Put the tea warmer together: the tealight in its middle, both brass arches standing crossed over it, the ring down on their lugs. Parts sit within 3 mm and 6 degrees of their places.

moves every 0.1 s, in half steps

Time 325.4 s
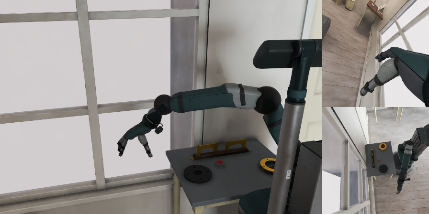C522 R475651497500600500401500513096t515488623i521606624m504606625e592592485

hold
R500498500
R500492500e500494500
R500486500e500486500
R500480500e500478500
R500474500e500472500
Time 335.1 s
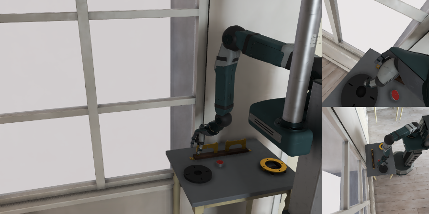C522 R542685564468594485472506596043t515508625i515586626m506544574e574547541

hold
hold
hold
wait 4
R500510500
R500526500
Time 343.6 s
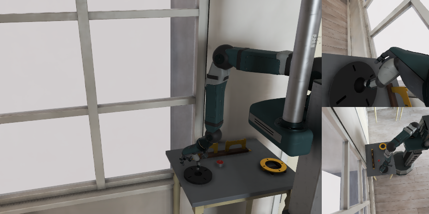C522 R536705556507599512413500549043t515507624i515586626m506543574e564564534

R509498513485530511500
R509500511485528511500
R509500511485530511500
R509500513485530511500
R509502511485530511500
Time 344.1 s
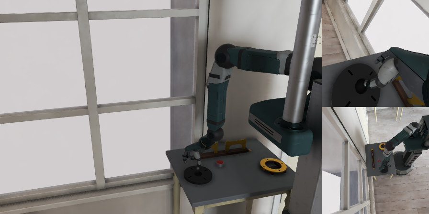C522 R538705559496600496432500573043t515507624i515586626m506543574e567564537

R509504511485530511500
R509506511485530511500
R509508509487526509500
R508508507489522507500
R506512504494514506500
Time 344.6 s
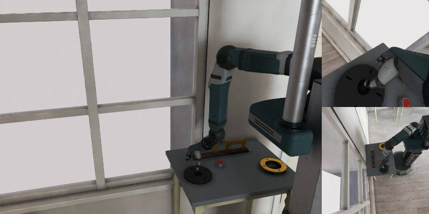C522 R539707560485598486451505587043t515507624i515586626m506543574e569566539

R504516502498506502500
R502510502500502500500
hold
hold
R500500500500500500500
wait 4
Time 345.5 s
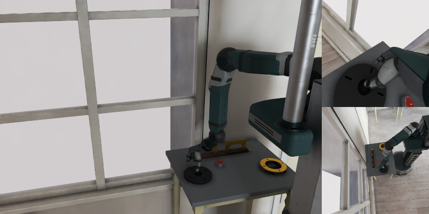C522 R539708561485598485452505588043t515507624i515586626m506543574e569568540

R500508500t500512501i500489500
R500516498500498498500
R500518498t500511500i500489500
R500516500502498498500t500508500i500498500
R502512498t500497499i500497499
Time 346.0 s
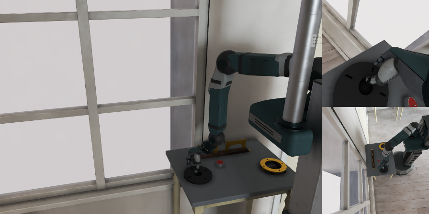C522 R539712561486598486451506587027t515518625i515578626m506543574e569571540

Rt500502499i501491498m500500499
R500506500500500500500t501503499i501489499m500500497
Rt501507499
Rt501509499i501490499m500500497
Rt501510499i501489498m500500497
Rt501510499i501487498m500500497
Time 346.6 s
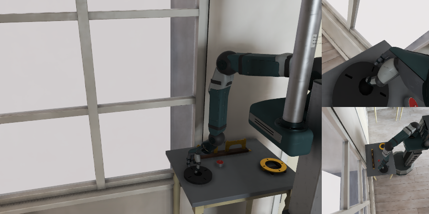C522 R539712561486598486451505587028t515517624i515576625m506544570e569572540

Rt501511499i501487498m500500497
Rt501512499i501486498m500500497
Rt501513498i501485497m500500497
Rt501514498i501483497
R500504496500496498500t502515498i502482497m500501498
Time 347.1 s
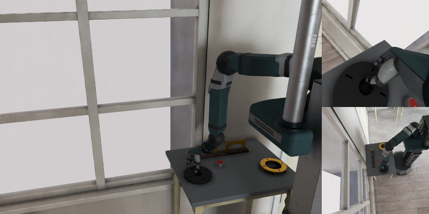C522 R539712561486598486451505587028t515517624i515576625m506544566e569572540

R498504496502492496500
R494504494505484492500
R491504491507478488500t502515497m500501498
R487504489509472487500
R487504487511468485500
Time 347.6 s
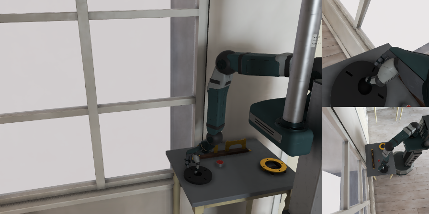C522 R538712560495599490438505578028t516517624i514576625m506545563e568571538

R487504485513466487500
R485504483513466487500t499516498
R485504481513466487500
R487504481515466489500
R489504481517466489500
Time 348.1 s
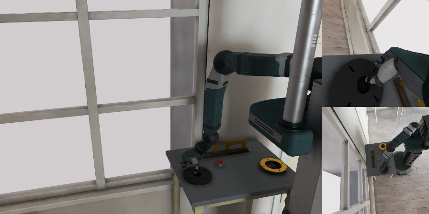C522 R536712557508600501420506560029t517517624i514576625m506545563e565570535

R490504479517466491500t497515497
R492504479517468491500
R493504481515472493500
R495504484510480495500
R495504486506486496500
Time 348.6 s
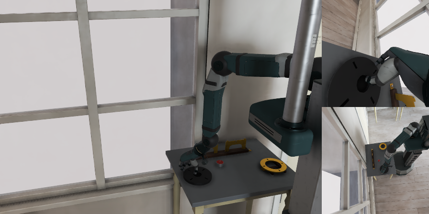C522 R534712555513598517407505537028t517517624i514576625m506545563e563571533

R497504490
Rt496515497i504481496
hold
hold
hold
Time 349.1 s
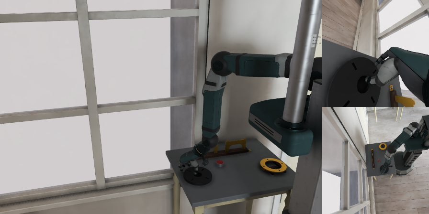C522 R534712554513597519406506534029t516517624i515575625m506545563e563571532

hold
hold
Rt498508499i501491499
R498502496t501500500i499500500
R498500498t501498500i500502500
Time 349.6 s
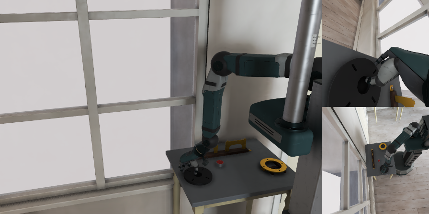C522 R534712554513597519406506534030t515515624i515576625m506545563e562571532

R500496498t500496500i500504500
R500488498t500491500i501510500m500499503
R500476498i500510500m500499506
R500466500498508504500t500495500i500506500
R500464502493516508500t500499500m500500506
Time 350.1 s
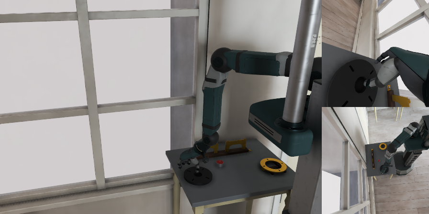C522 R534707553512598519407505535044t516507624i515587625m506544568e562566532

R500474502491516507500m500500505
R500486502494510504500m500499505
R500494502498504502500
hold
hold
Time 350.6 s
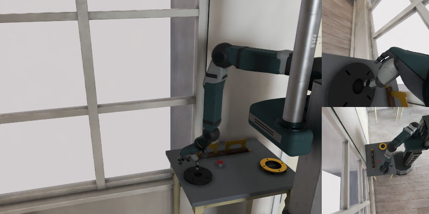C522 R534704554510599514410503543043t516507624i515587625m506543574e563562532

hold
Rt499498500i500503500m500500504
Rt499492501i502509501m499505523
Rt500486500i504512500m498528544
Rt500484499i505512500m498552544
Ri504510498m499552526
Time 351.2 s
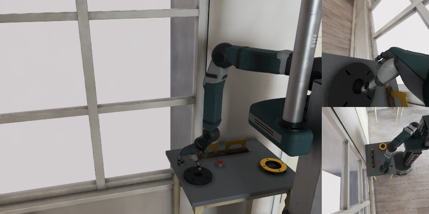C522 R534704554510599514410503543075t515493624i519599626m504568618e563562532

Rm500536507
Rm500518500
hold
hold
hold
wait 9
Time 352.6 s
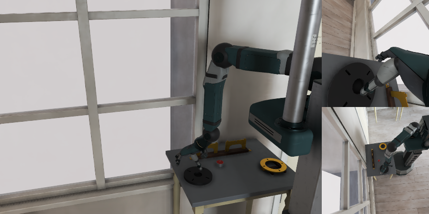C522 R534704554510599514410503543096t515488623i521605624m504606625e563562532

R508500503498504502500t500517501i500484501m500488500
R517498507498508502500
R535496517496516504500t500514501i500487500m500488500
R552496526494524506500t500505500m500490500
R568496535493530508500t500503500i500497500m500495500
